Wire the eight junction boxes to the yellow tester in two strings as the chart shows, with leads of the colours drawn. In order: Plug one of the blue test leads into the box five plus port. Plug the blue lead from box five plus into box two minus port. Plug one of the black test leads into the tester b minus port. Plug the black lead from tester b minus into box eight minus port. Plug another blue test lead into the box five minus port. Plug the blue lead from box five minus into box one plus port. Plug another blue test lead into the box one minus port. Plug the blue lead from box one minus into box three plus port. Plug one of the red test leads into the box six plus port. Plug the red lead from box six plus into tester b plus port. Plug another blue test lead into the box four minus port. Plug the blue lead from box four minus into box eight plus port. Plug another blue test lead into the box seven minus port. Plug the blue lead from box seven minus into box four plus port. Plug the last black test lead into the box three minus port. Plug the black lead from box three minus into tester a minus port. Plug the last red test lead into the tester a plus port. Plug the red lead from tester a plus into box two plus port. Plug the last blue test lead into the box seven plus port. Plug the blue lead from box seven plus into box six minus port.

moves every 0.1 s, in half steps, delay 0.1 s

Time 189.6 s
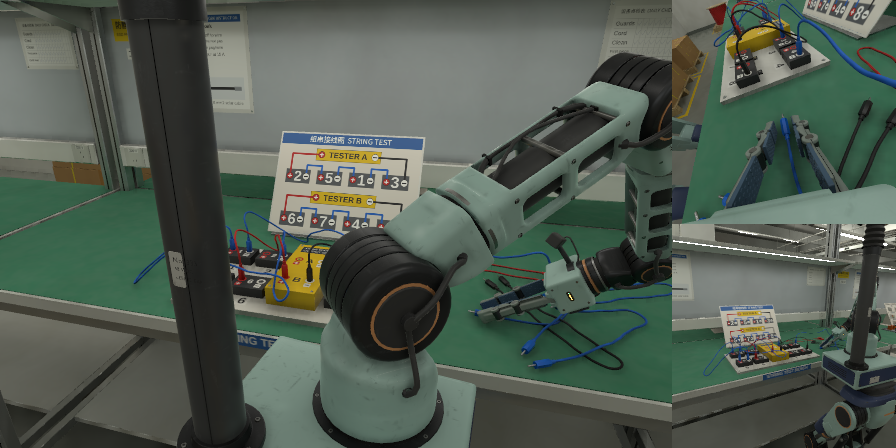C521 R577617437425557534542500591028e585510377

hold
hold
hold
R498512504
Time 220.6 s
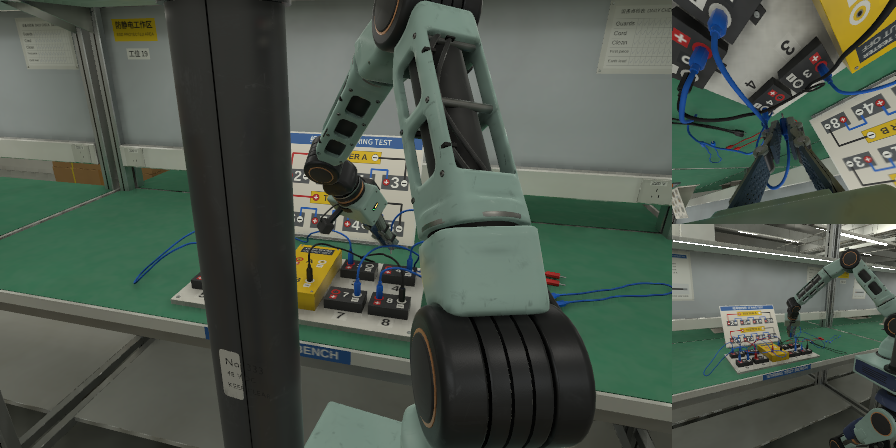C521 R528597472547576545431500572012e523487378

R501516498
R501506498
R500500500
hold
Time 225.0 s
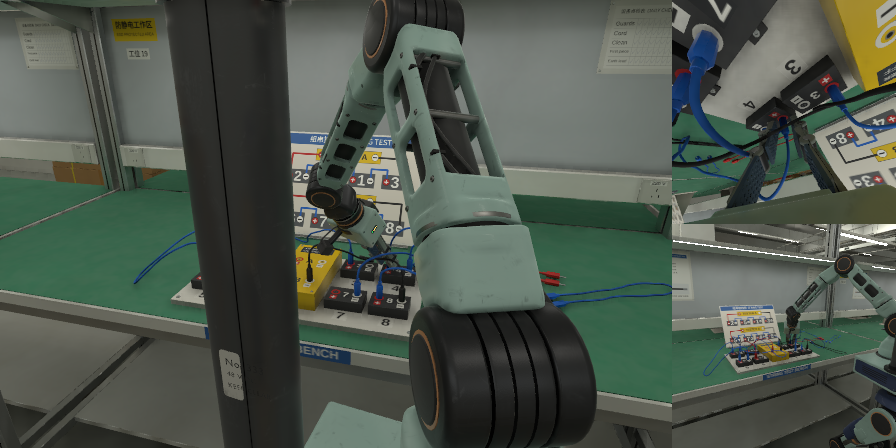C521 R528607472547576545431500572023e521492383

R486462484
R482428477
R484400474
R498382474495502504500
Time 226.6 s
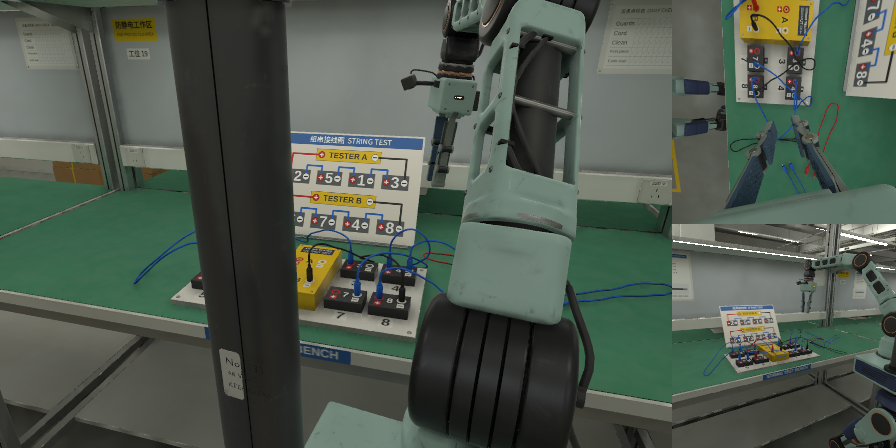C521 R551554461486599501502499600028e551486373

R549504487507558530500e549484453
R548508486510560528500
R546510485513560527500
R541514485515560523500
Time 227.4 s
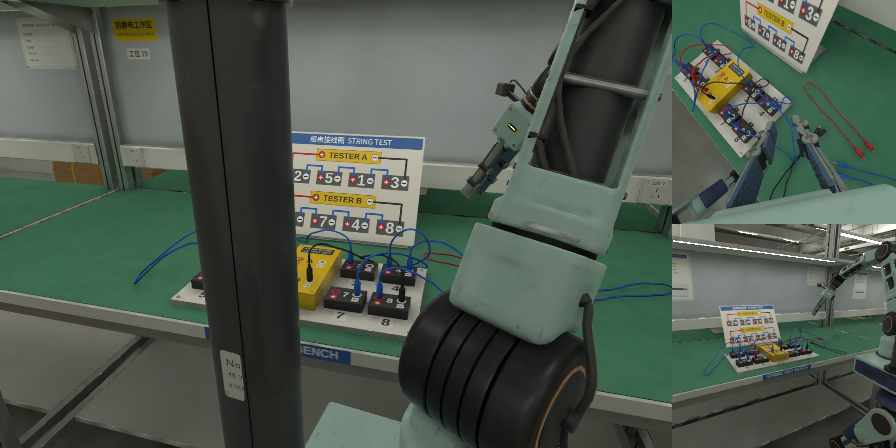C521 R570560456467584544580500560028e561475349

R519526489522562509500
R516528490521558506500
R513528493521554504500
R512528495517548502500
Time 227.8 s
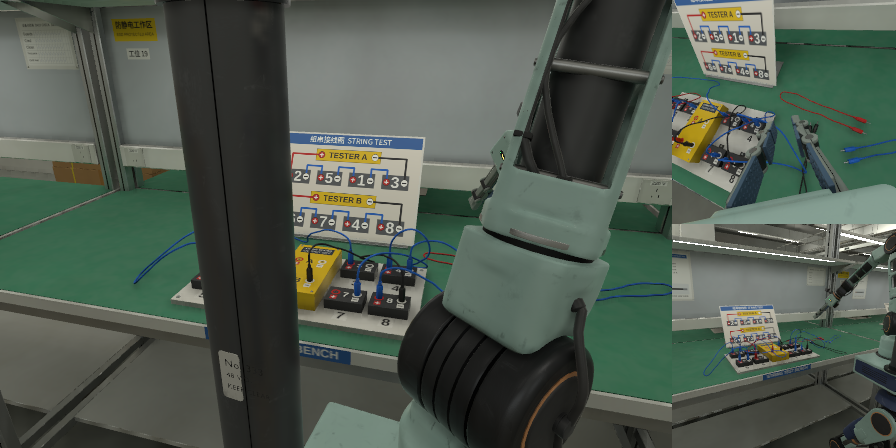C521 R574565454487573568598500519028e554469338

R510530494511534501500e521502481
R508540488503520499500e553514484
R507542490498514499500e593530476
R505524498504512500500e607540471
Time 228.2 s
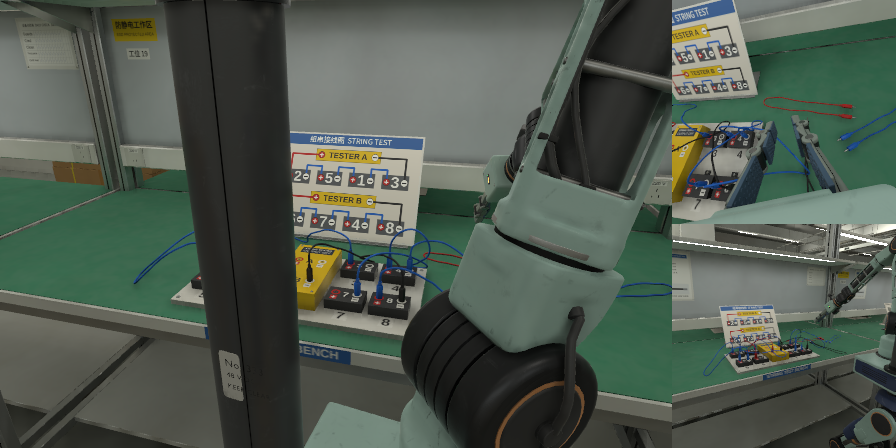C521 R576573452503568573600500496028e558470334

R508514502509514500500e591542475
R504514505512514499500e576542487
R510528503507512499500
R519568498
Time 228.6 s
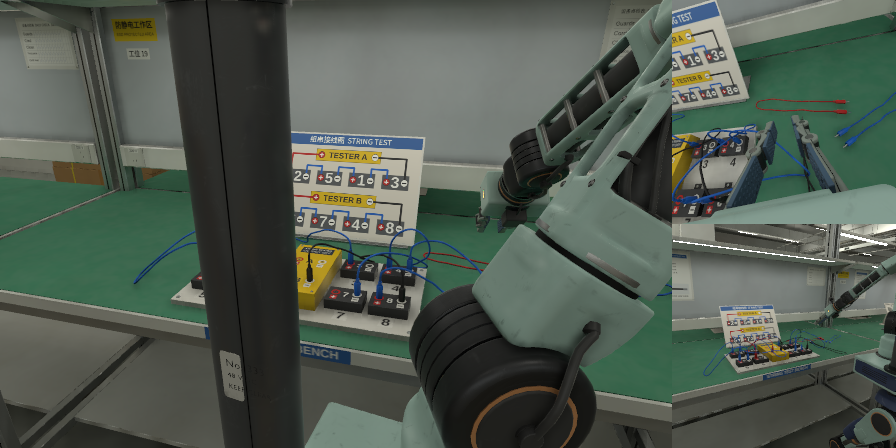C521 R578578452511565575599500485028e577478329

R527602496
R528604498
R520586506
R510558512
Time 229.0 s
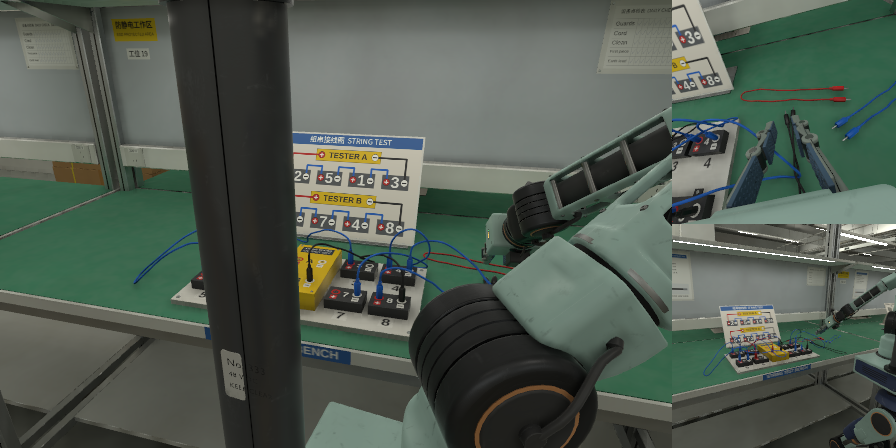C521 R583597451512564575599500484028e597496333

R504538513
R503518508
R501506503
hold
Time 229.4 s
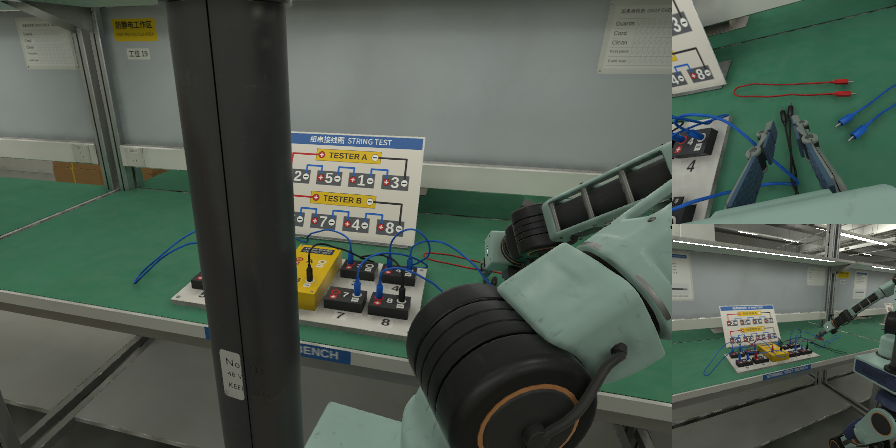C521 R584605454512564575599500484028e603506337

hold
hold
Re493492505
Re476470517
Re460454526
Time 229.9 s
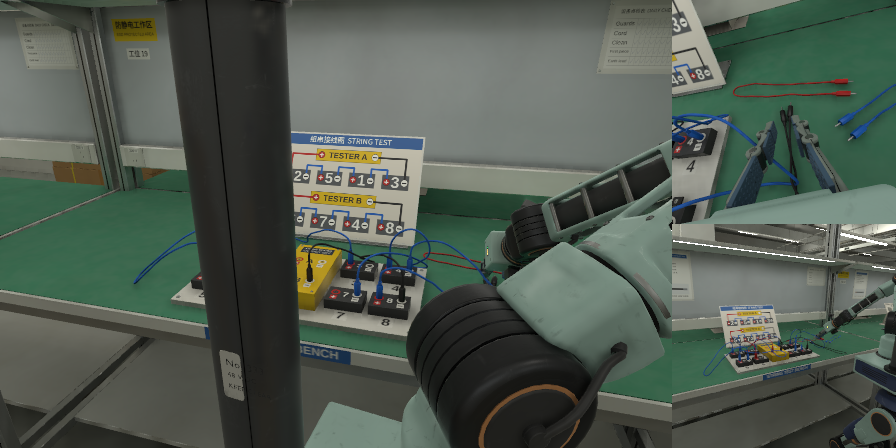C521 R584605454512564575599500484028e603505337

Re451452529
Re449454530
Re451458531
Re451462531
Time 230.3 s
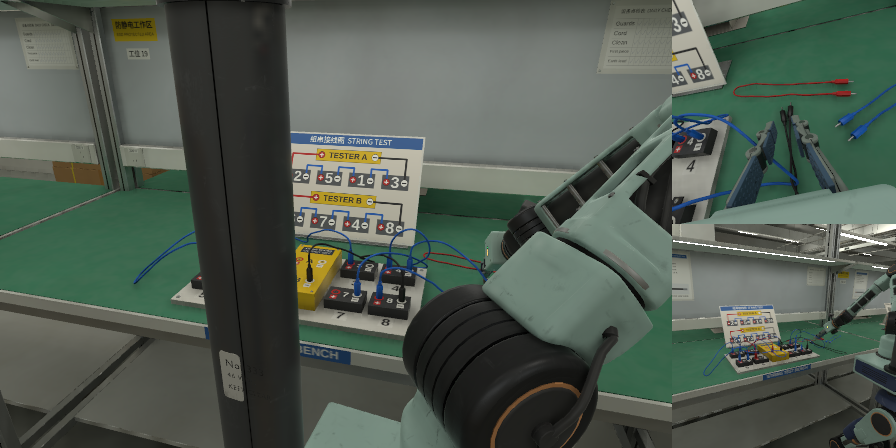C521 R584605454512564576599500484028e594496343

Re451466531
R499498502e450470528
Re452474527
Re468484519
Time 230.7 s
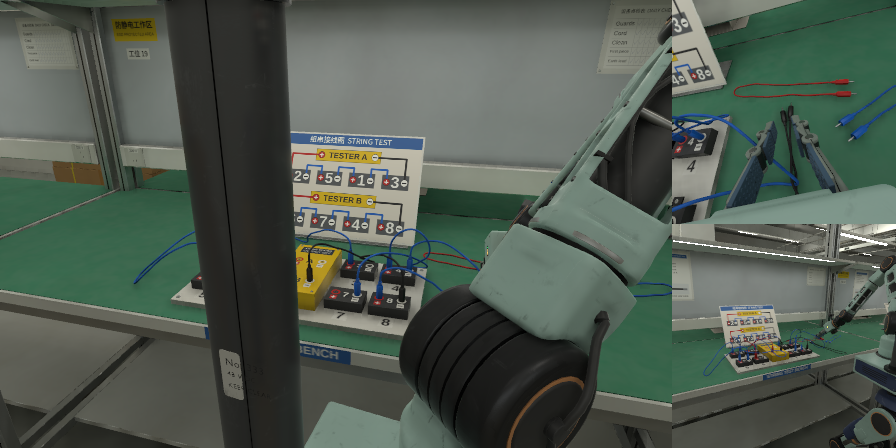C521 R584605454512564575599500484028e584489349

hold
hold
R508504515502504501492
R516510535502508501500
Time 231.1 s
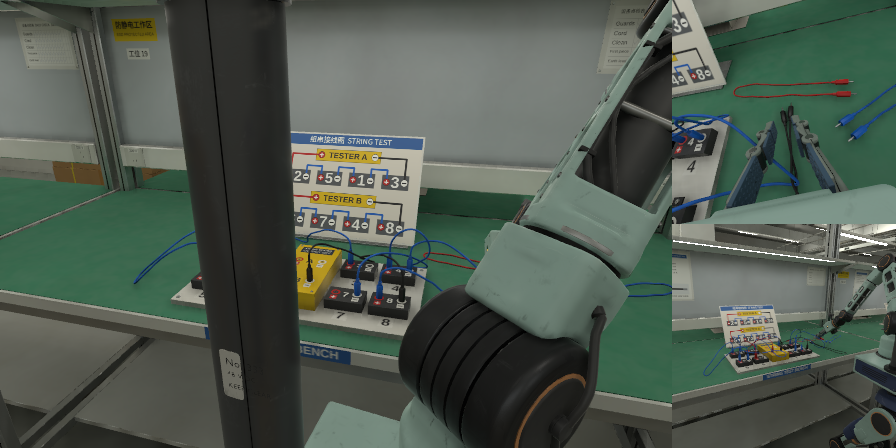C521 R584605454513565575599500484028e580487351

R521514551500514500500e477514553
R521514556500520500500
R522514558500522500500
R525518556500522500500
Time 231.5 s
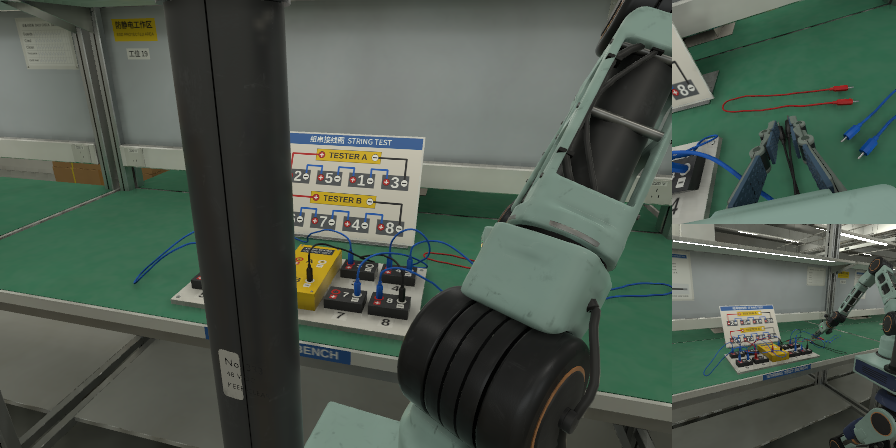C521 R588608465521564574596501473020e577490361

R522520549501518498500
R516524540501512498500
R511528523
R505530507
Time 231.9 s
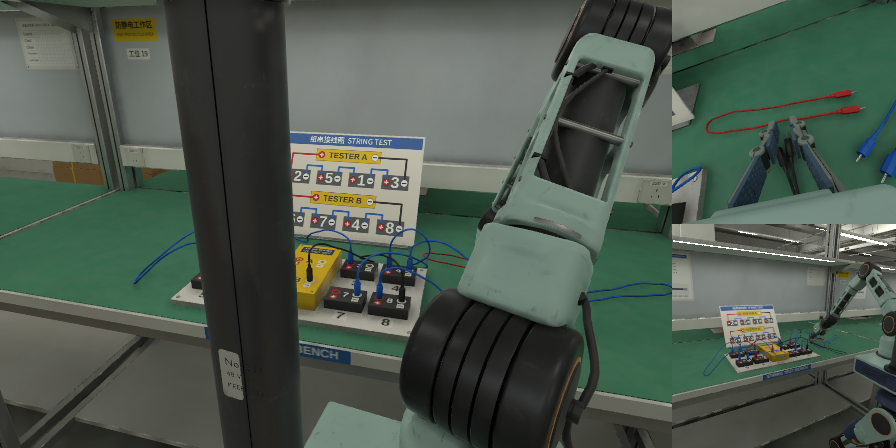C521 R593613475529564571593500462020e572496372

R500524500500502500500
R498514499
R494506490
R492502480
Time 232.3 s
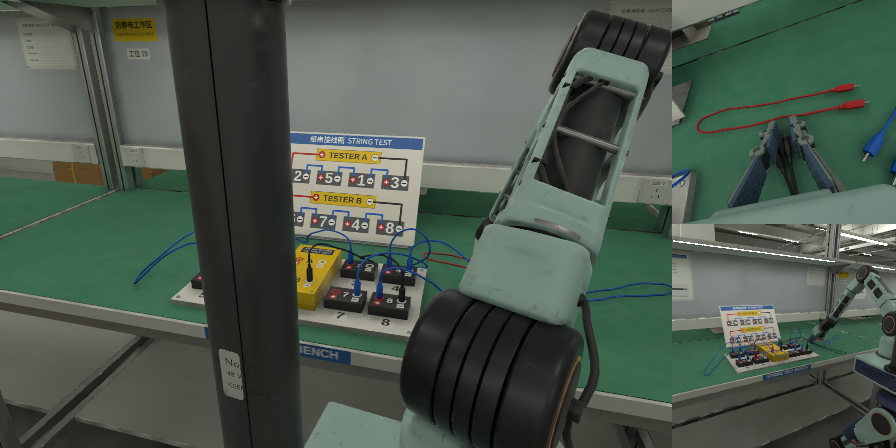C521 R593617475530564571592500461020e573500375

R495500484
hold
hold
R500500500500500500480
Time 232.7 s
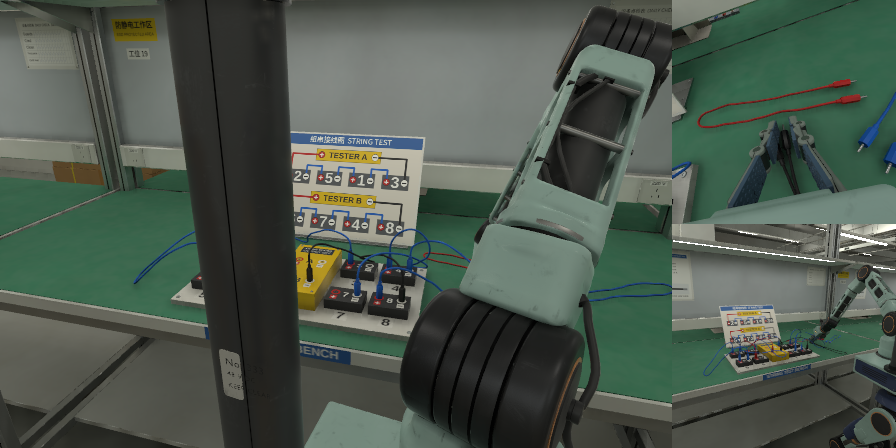C521 R592617473530564571592500461020e573499374

R500500500
hold
hold
hold
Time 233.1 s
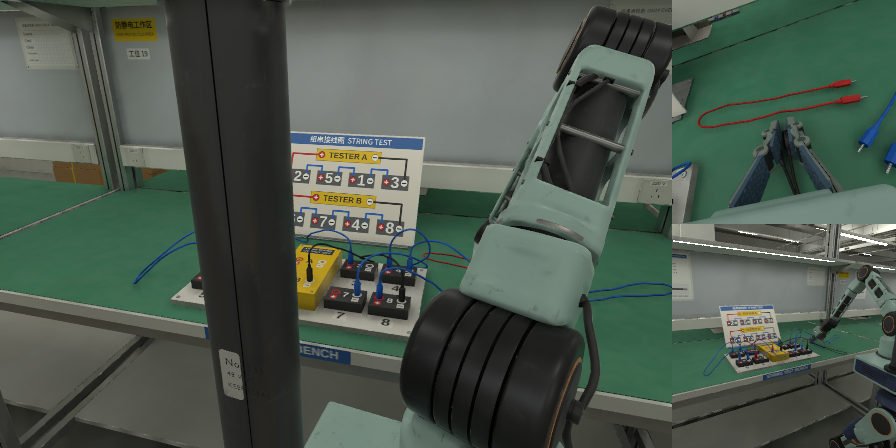C521 R592617473530564571592500461012e573499374

hold
R509500500
R518498500
R521500502
R520500501500500500510
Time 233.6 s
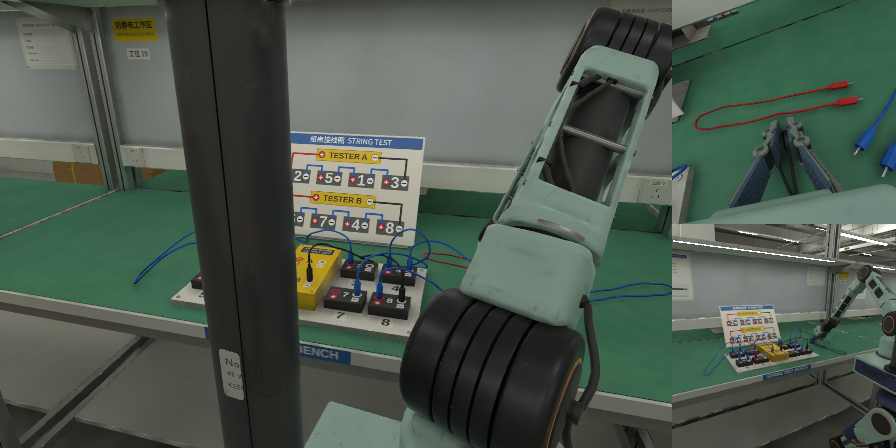C521 R594617473530564571592500461012e574499374

R513500502500500500509
hold
hold
R498500499
R496500491
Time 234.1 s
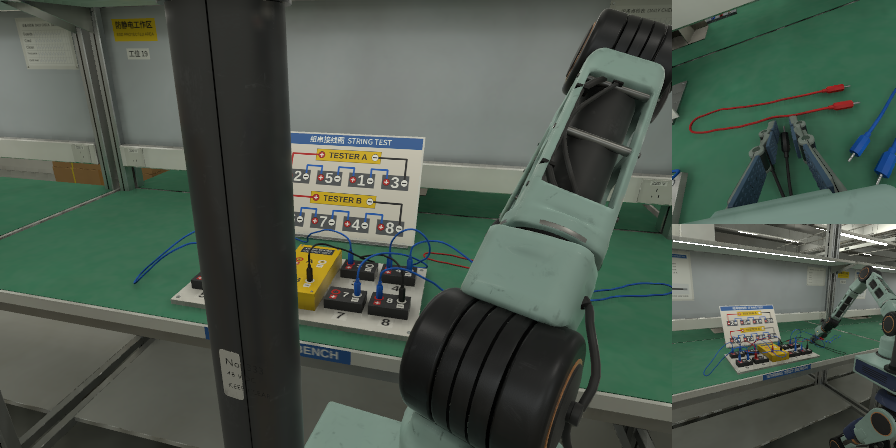C521 R596617473530564571592500461021e576500373

R492498485
R491498478e495488493
R491502478
R494506486
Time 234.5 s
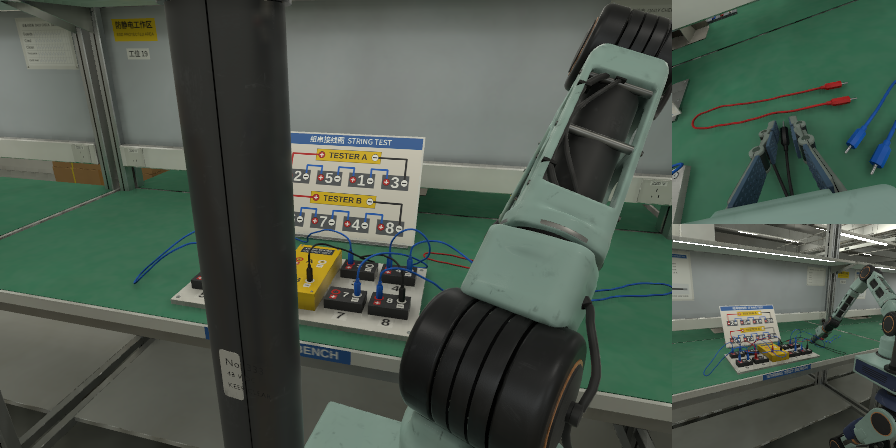C521 R595617470530564571592500461021e575498372

R498508495
R500506500
hold
hold
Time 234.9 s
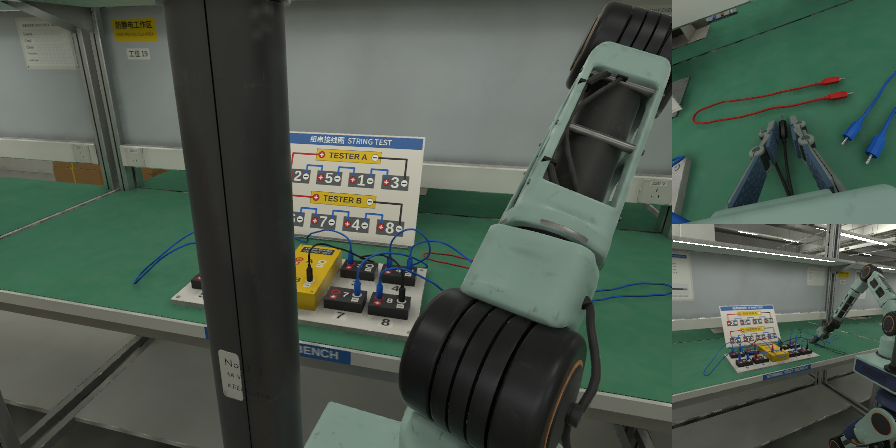C521 R594618468530564571592500461021e576498372

R500506500498500499479
hold
hold
hold
hold
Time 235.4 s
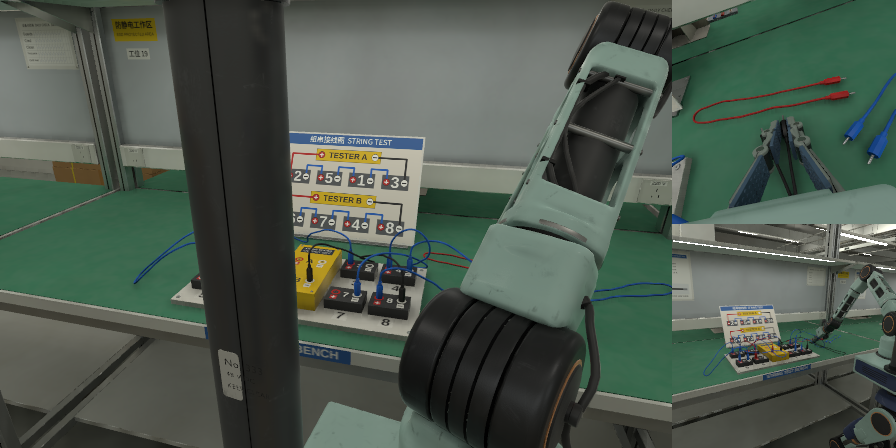C521 R594618468530564571592500461012e575498372

hold
R503504499497500501508
hold
hold
R500506500500500500500
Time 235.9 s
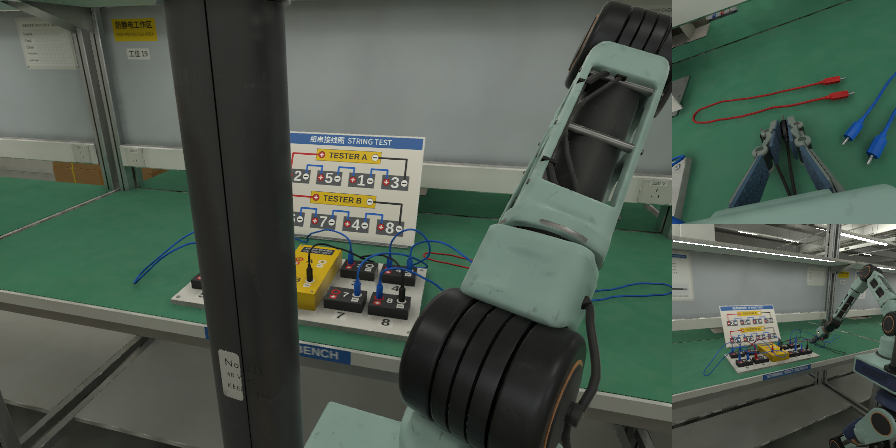C521 R594618468530564571592500461017e575498372

R500504500
R500500500
R496500498
R493500492
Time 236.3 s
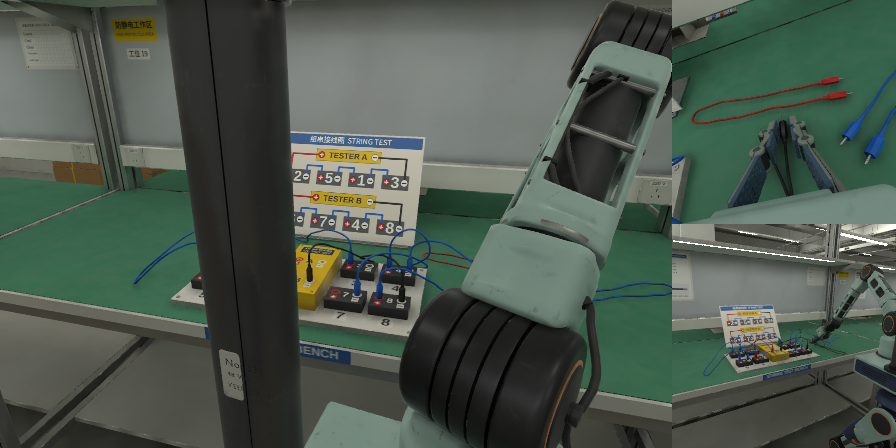C521 R595618468530564571592500461020e576498371

R494502490
R496506494
R499508497
hold
